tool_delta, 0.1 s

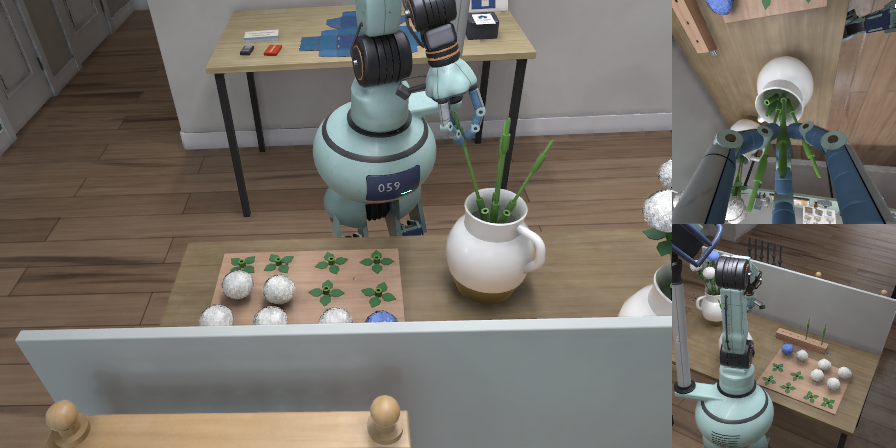R 215 566 966, 26 95 -18, 60 -2 80, 7, tips 0 -13 146, 11 6 146, -8 4 145. Base. Camera 930, -4 63 78, 100 6 0

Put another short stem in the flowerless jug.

R500500505500500500493t500518490i482482485m513491492
